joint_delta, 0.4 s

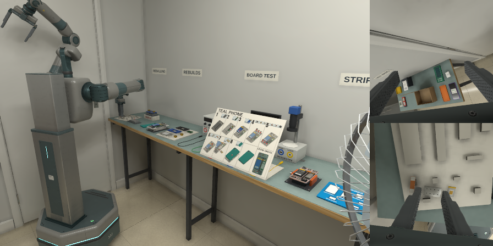R joints 93 7 -101 78 -85 81 -81, 647 37 857, 0 0 -100, -49 -87 0, 40. L joints 145 -8 -1 92 -147 -105 -118, -22 337 1539, -19 64 -75, 64 -49 -59, 128. Torso joints 640. Base. Camera -1104 -1292 1345, 90 34 -26, 36 -93 0

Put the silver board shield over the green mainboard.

R500504499505498499501500 B500500500
